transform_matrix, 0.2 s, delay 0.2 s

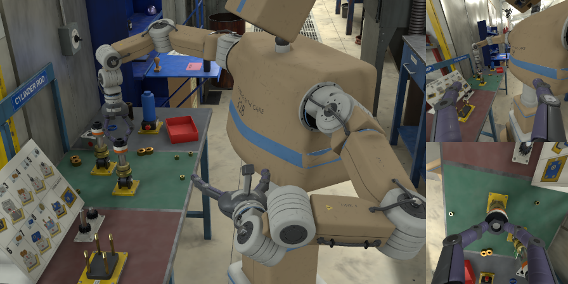R 351 -559 218, 0 1 -100, 93 -36 0, 25, tips 0 -23 145, 0 19 145. L 281 257 485, -22 -97 -7, -97 23 -6, 126, tips 0 75 146, 0 -74 147. Base. Camera 641 1047 1013, -34 -82 -46, -92 39 -3
right matrix: 0.365 0.931 -0.003 0.351 0.931 -0.365 0.007 -0.559 0.005 -0.005 -1.000 0.218; gripper: 0.025; thumb: 0.000 -0.023 0.145; index: 0.000 0.019 0.145
left matrix: -0.070 -0.972 -0.222 0.281 -0.055 0.226 -0.972 0.257 0.996 -0.056 -0.070 0.485; gripper: 0.126; thumb: 0.000 0.075 0.146; index: 0.000 -0.074 0.147
base: 0.000 0.000 0.000

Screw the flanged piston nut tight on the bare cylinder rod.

right matrix: 0.723 0.691 -0.001 0.352 0.691 -0.723 -0.001 -0.558 -0.001 0.000 -1.000 0.219; gripper: 0.000; thumb: 0.000 0.006 0.131; index: 0.000 -0.021 0.121
left matrix: -0.071 -0.972 -0.222 0.282 -0.057 0.227 -0.972 0.258 0.996 -0.056 -0.071 0.484
